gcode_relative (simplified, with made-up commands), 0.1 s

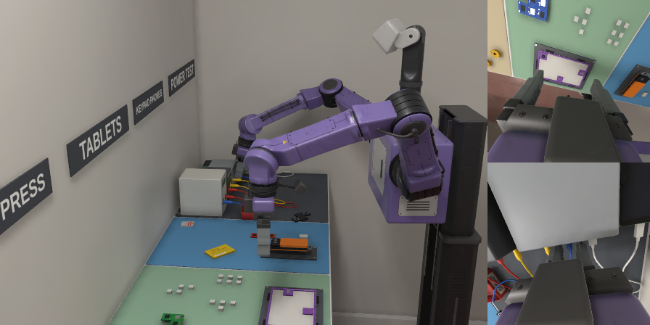R 585 -457 55, 23 -3 -97, -10 -100 1, 27. L 479 420 198, 0 0 -100, 0 -100 0, 94. Base. Camera 467 1657 814, 4 -95 -32, -100 -4 -2

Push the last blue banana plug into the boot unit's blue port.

T1 G91 G1 X-10.1 Y1.7 Z13.7 A-0.2 B1.1 C0.0 S59.7
